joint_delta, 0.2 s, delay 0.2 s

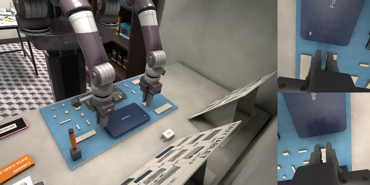R joints -7 51 24 69 1 36 -83, 540 -124 68, 0 0 -100, 100 -1 0, 14. L joints -9 46 36 58 -1 39 -81, 541 121 67, 0 0 -100, -100 1 0, 14. Torso joints 812. Base. Camera 932 -361 578, -55 58 -60, 64 75 14

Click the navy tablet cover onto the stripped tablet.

R500491501502500506500500 L500488505501500506499500 T473 B500500500
